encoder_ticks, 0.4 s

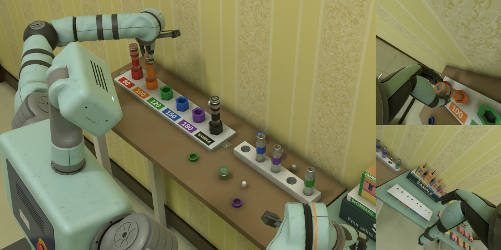R joints 129 134 -83 118 139 -107 47, 317 -471 329, 0 0 -100, 100 0 0, 81, tips 13 -10 103, 18 89 104, 3 90 105. L joints 66 85 -55 99 100 -121 145, 509 481 127, 0 0 -100, -25 -97 0, 32, tips 13 -16 104, 20 -61 105, 5 -61 105. Torso joints 224. Base. Camera -212 -875 1237, 39 63 -67, 82 -57 -5
3512,3576,1103,3387,3631,835,2578,81,13,-10,103,18,89,104,3,90,105,2803,3020,1424,3174,3185,673,3694,32,13,-16,104,20,-61,105,5,-61,105,224,0,0,2048

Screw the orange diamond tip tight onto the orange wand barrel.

3512,3576,1103,3386,3630,835,2578,81,13,-10,103,18,89,104,3,90,105,2802,3020,1425,3174,3183,675,3688,26,13,-22,104,20,-56,105,5,-56,105,224,0,0,2048
